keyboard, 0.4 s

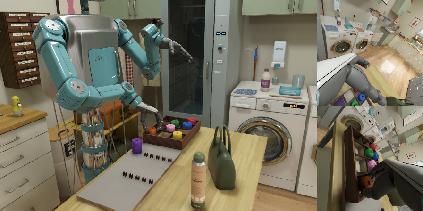R -41 478 1108, 13 95 -28, 97 -5 25, 32, tips 15 22 124, 21 71 125, 4 69 125. L 108 157 1250, 34 45 -83, -79 -35 -51, 96, tips 15 12 123, 21 -106 124, 4 -106 125. Base. Camera 551, -1 31 95, 100 2 0

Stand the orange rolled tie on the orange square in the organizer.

R> z4 thumb -2 -16 3 index 1 12 2 middle 0 7 1
